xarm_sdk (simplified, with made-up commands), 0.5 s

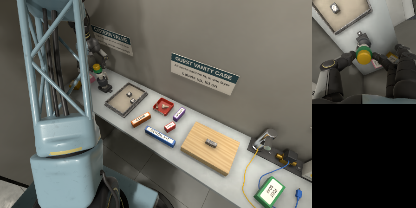R 622 466 176, 0 0 -100, -72 69 0, 44, tips 0 -35 176, 30 95 177, 0 32 178, -30 96 176. Camera 102 -169 745, 55 29 -78, 41 -91 -5
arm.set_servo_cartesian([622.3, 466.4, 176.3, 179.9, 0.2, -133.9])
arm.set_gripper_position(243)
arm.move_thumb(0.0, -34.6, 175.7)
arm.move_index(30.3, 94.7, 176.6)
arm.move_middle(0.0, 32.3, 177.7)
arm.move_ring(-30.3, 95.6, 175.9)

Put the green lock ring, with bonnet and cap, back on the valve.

arm.set_servo_cartesian([622.0, 466.3, 164.6, 179.9, 0.2, -133.9])
arm.set_gripper_position(162)
arm.move_thumb(0.0, -15.6, 169.9)
arm.move_index(30.3, 95.4, 176.0)
arm.move_middle(0.0, 3.1, 167.5)
arm.move_ring(-30.3, 95.4, 175.9)
